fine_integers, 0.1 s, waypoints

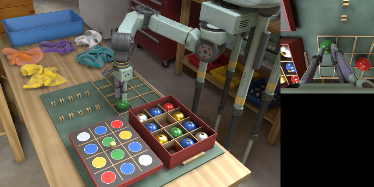R 648 -56 84, 0 0 -100, 1 -100 0, 22. Base. Camera 1076 776 751, -43 -69 -58, -86 52 2
64779,-5552,8417,31379,182,39,2176,0,0,0

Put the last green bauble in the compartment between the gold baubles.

64654,-5486,8017,31347,189,17,781,5,23,10
